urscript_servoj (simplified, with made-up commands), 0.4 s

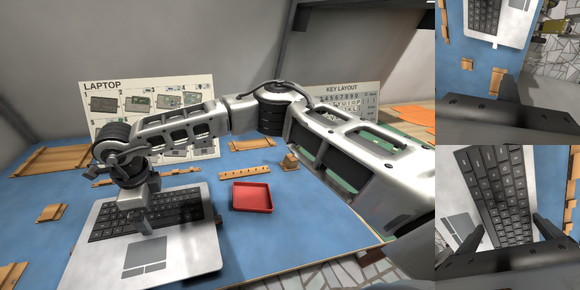R joints 90 1 -98 90 -90 82 4, 376 77 43, 0 0 -100, 100 -10 0, 104. L joints 126 79 -101 133 -68 103 -40, 289 289 196, 0 0 -100, -100 9 0, 0. Torso joints 300. Base. Head -17 39. Camera 122 -25 422, 74 -23 -63, -29 -96 0
right: servoj([1.5759, 0.0198, -1.7039, 1.5654, -1.5680, 1.4369, 0.0733])
right: rq_move(13)
left: servoj([2.1933, 1.3704, -1.7626, 2.3149, -1.1948, 1.7921, -0.6901])
left: rq_move(255)
set_torso([0.300])
set_base([0.000, 0.000, 0.0000])
set_head([-0.2978, 0.6811])

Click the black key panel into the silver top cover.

right: servoj([1.5941, 0.0226, -1.6867, 1.5704, -1.5502, 1.4549, 0.0733])
